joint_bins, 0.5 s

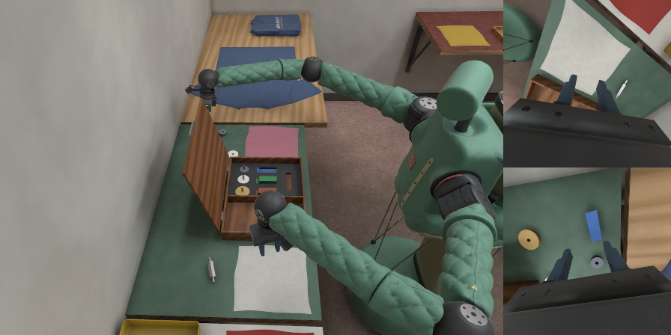R joints 93 41 -86 66 -93 86 -162, 1015 -396 116, 18 2 -98, 11 -99 0, 58. L joints 132 61 -123 111 -71 87 -26, 695 378 201, 0 0 -100, 94 34 0, 38. Torso joints 498. Base. Camera 689 1015 1189, 6 -71 -70, -100 -5 -3

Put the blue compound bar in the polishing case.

119 124 127 114 125 116 117 135 128 128 128 128 128 128 128 89 128 128 128 128
